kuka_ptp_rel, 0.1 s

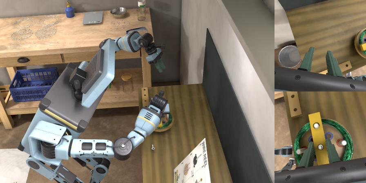R joints 113 -10 -68 66 -94 82 -33, 497 206 87, -13 48 -87, 97 26 0, 28. L joints 98 95 -40 111 -81 82 4, 459 493 203, 49 -13 -86, -25 -97 0, 30. Torso joints 304. Camera 802 -1116 1375, -24 74 -63, 96 26 -6

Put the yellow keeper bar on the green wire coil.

R: PTP_REL {A1 -0.03, A2 0.02, A3 -0.03, A4 0.06, A5 -0.03, A6 -0.01, A7 0.01}
R: GRIP(53.7)
